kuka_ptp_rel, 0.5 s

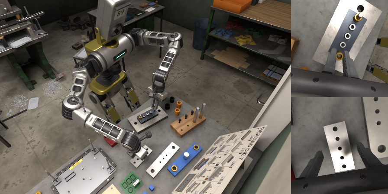R joints 101 52 -118 71 -62 69 -74, 521 -338 40, 2 25 -97, 100 -9 -1, 78. L joints 100 9 -102 89 -75 66 -19, 419 -74 91, -2 -25 -97, -100 8 0, 16. Torso joints 387. Base. Camera 836 -658 935, -44 53 -73, 79 61 -3

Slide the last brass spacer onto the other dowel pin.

R: PTP_REL {A1 -3.10, A2 -0.42, A3 0.19, A4 -0.80, A5 -0.42, A6 -2.88, A7 -1.43}
L: PTP_REL {A1 -2.63, A2 -0.25, A3 -1.96, A4 0.19, A5 -2.62, A6 -2.61, A7 0.43}
L: GRIP(8.0)
